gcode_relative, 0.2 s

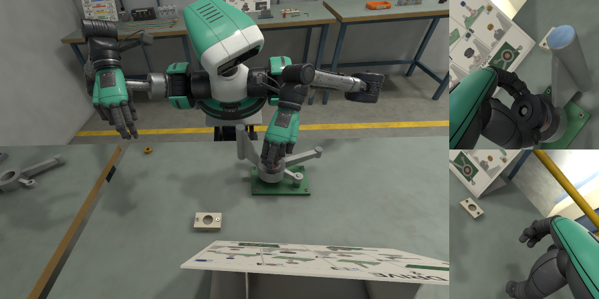R 538 -218 242, 0 0 -100, 97 26 0, 62, tips 15 8 124, 24 85 126, 6 86 125, -10 40 66, -21 39 59. L 529 141 113, 0 -2 -100, -92 39 -1, 49, tips 15 -12 124, 24 -76 125, 7 -76 125, -10 -43 56, -22 -42 51. Base. Camera 980 77 573, -72 -11 -69, -6 99 -9

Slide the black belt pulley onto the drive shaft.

T1 G91 G1 X0.0 Y0.0 Z0.0 A0.0 B0.0 C0.0 S62.6
T2 G91 G1 X-0.2 Y-0.6 Z-9.8 A0.0 B0.0 C0.0 S33.8
